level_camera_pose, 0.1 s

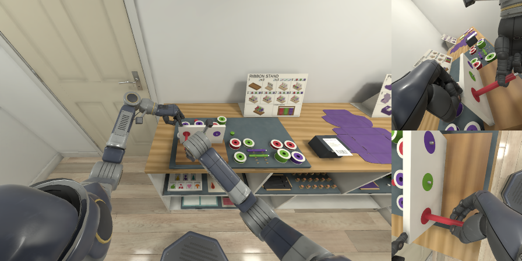R -45 501 400, -61 46 64, 60 80 0, 6, tips 13 36 124, 23 57 124, 6 57 124, -10 40 61, -21 40 55. L -78 444 483, 44 90 5, -89 44 -8, 0, tips 21 -44 80, 17 -51 125, 6 -44 74, -10 -40 66, -22 -39 60. Base. Head 14 45. Camera 629, 0 71 70, 100 0 0
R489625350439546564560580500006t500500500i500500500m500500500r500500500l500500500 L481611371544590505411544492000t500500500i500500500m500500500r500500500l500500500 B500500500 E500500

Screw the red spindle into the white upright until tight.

R489626350429530564539592500000t506530486i497485494m499487493r500500498l501500500 L481615371542591504410542491000t500499501
